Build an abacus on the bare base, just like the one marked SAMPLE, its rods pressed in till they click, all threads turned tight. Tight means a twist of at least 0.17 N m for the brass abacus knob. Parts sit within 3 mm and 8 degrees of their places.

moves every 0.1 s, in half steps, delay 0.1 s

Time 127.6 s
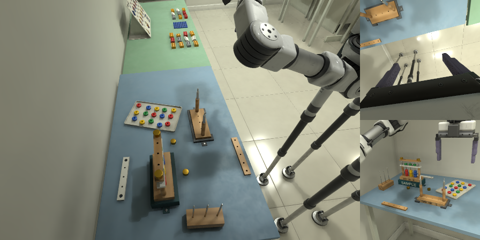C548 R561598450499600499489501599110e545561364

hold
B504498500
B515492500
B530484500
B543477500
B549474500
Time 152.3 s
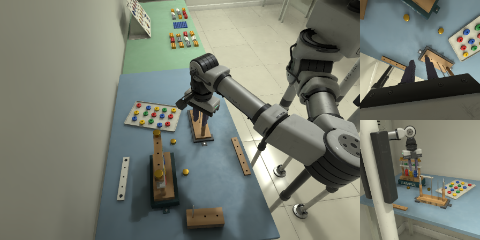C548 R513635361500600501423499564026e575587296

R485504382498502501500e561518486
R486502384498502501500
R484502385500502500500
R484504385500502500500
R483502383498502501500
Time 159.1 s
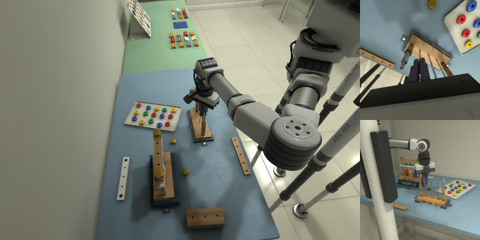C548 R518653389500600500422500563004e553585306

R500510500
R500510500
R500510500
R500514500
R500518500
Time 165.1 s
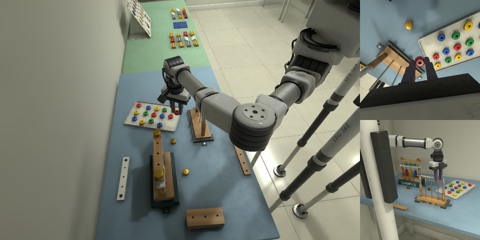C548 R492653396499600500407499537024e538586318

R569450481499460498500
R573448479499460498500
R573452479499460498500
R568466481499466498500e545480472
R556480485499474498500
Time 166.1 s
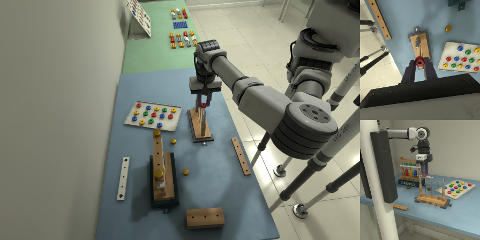C548 R518637389500600500401500489024e555575306

R500516500
R497536499
R497564499
R499582498501498502500
R500582500
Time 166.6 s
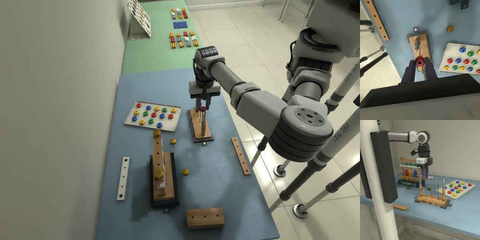C548 R518644389500600500401500489024e554579306

R500568500500500500510
R500542500500500500508
R500516500
R500502500
hold
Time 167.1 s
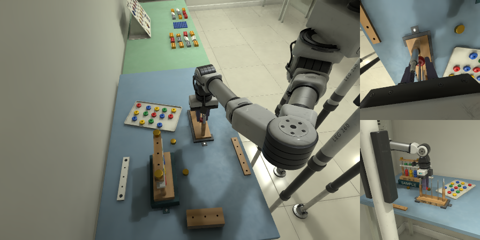C548 R518659389500600500401500488032e552585306

hold
hold
hold
R500468500
R500436500
R502408499
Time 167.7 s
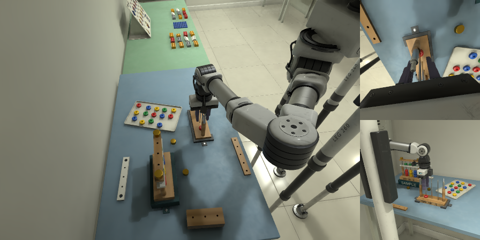C548 R518657389500600500401500488032e553584306

R498402501500498500503
R477418506500492500500
R451450512499488498500
R428500518501482497500e453504531
R415540523500478500500e442526535
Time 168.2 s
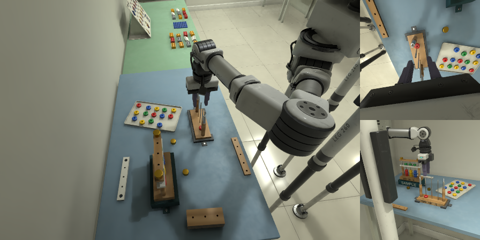C548 R513636390500600500401500484035e553574308

R413562530500478500500
R418568538500478500500
R428570548500476500500
R435570558501476502500
R445572567501476502500
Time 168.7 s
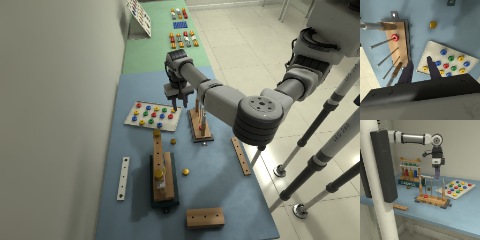C548 R493650398501600500407501464035e536582320

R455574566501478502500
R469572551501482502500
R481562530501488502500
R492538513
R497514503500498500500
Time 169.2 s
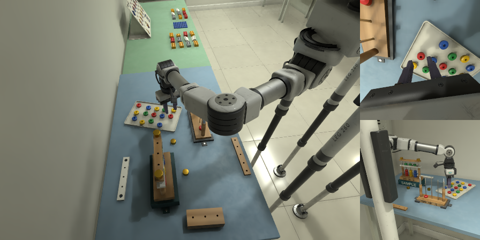C548 R482668412500600500414500449035e524591334

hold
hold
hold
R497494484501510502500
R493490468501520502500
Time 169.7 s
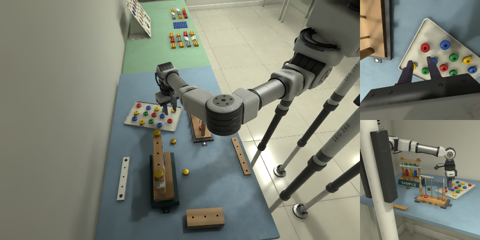C548 R482670412500600500414500448035e524592334

R492496465501524502500
R494508470500520500500
R496510482500512500500
hold
hold
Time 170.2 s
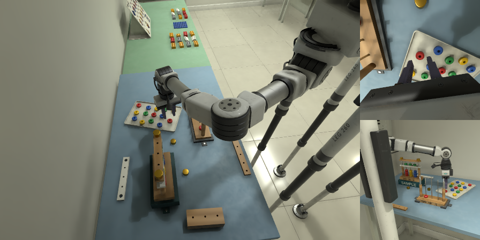C548 R480670405500600501407500463035e527592330

R500518500
R500538500
R500544500500502500500
R500532500
R502518499
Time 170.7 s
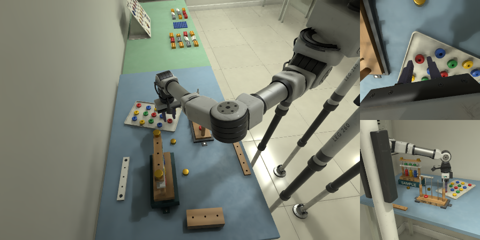C548 R480676405500600501407500463035e527595330

hold
hold
R500500500500500500485
hold
hold
hold
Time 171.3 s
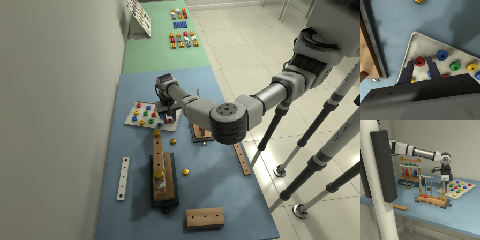C548 R481678405500600501407500464035e527596330

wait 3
R498500501500500500494
hold
R500500500
hold
R500494500
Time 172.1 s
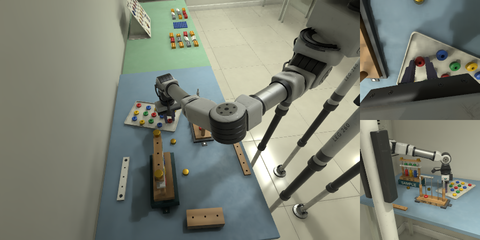C548 R481678405500600501407500464025e527596330

R502468499
R506436498500504500500
R518410492500508500500
R533400485499512498500e523452473
R553404476497514499500
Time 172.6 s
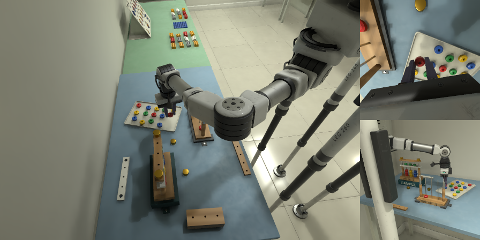C548 R483664404499600501405500467025e528590328

R570414470497516499500
R581426466499516498500
R588436461499516498500
R592442460499514498500
R592448460499514498500
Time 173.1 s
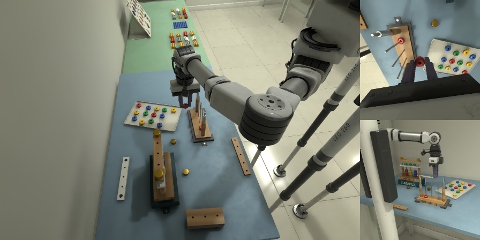C548 R502644395499600500402499481025e541578316

R581466466499512498500
R562484472499508498500
R535496484
hold
hold
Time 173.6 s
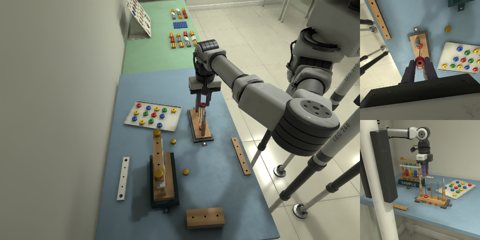C548 R518637389500600500401500488025e555573307

hold
R500512500
R500526500
R500538500
R500546500
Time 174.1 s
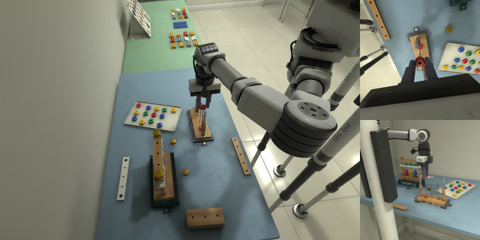C548 R518641389500600500401500488025e555574307

R500562500
R500574500
R500568500
R500548500501502502510
R500524500501502502508
